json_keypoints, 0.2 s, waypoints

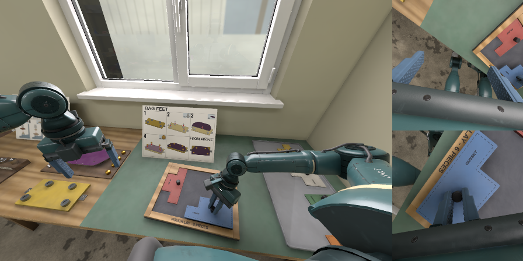R 310 -161 52, -15 38 -91, 93 36 -1, 17. L 437 181 274, 0 0 -100, 0 -100 0, 110. Base. Head -18 36. Camera 112 -27 585, 77 -25 -59, -31 -95 0
{"right": {"points": [328.1, -206.8, 161.5, 292.5, -167.8, 52.2, 326.7, -154.7, 51.9]}, "left": {"points": [437.3, 180.9, 393.6, 437.3, 115.8, 273.7, 437.1, 245.8, 273.6]}, "base": [0.0, 0.0, 0.000], "head": [-0.316, 0.629]}

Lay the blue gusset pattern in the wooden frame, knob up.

{"right": {"points": [330.0, -207.5, 159.6, 302.2, -165.5, 50.2, 320.9, -158.3, 50.0]}, "base": [-0.1, -0.1, 0.000]}
